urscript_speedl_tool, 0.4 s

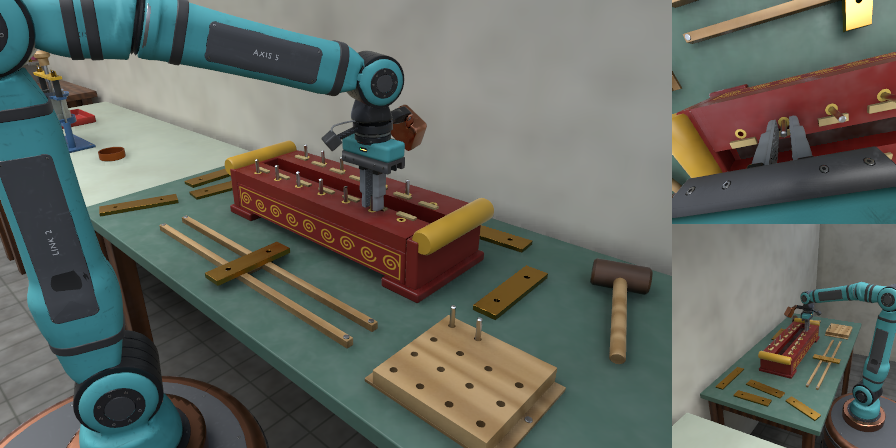R 56 390 898, 0 100 0, -69 0 72, 16. Camera 1280, -1 43 90, 100 3 0

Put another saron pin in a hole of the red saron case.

speedl(in_tool([0.001, -0.002, -0.042, 0.00, 0.00, 0.00]), a=5)
rq_move(205)
